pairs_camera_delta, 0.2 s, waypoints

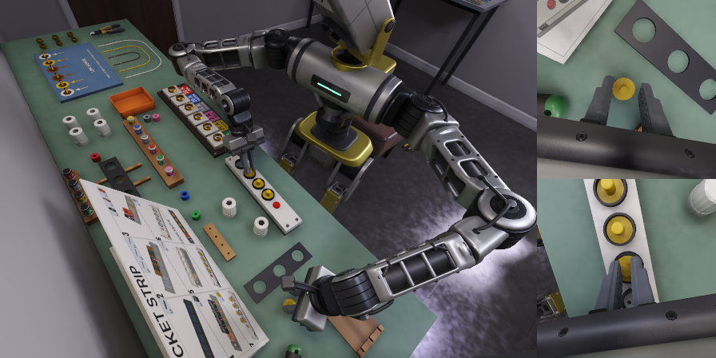R -57 -33 824, 14 82 56, -80 43 -43, 12. L 52 277 611, -43 43 80, 40 -70 59, 30. Base. Camera 696, 9 -61 -79

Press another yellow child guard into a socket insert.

R: position x=+0 y=+2 z=+2 rotation rx=+0.0 ry=+0.0 rz=+0.1 grip=-12 | L: position x=+0 y=+0 z=+0 | base forward=+0 left=+0 turn_left=+0.0
